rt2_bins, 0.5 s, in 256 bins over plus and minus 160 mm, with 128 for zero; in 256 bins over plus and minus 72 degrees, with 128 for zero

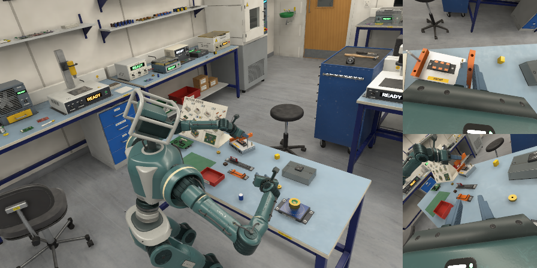R 495 -196 933, 48 82 -31, 76 -56 -32, 36. L 707 174 928, 76 -5 -65, -7 -100 0, 13. Base. Camera -304 -1067 1883, 42 76 -50, 83 -54 -12

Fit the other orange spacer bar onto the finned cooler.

0 128 128 128 128 128 128 171 147 142 120 128 128 128 234 128 128 128
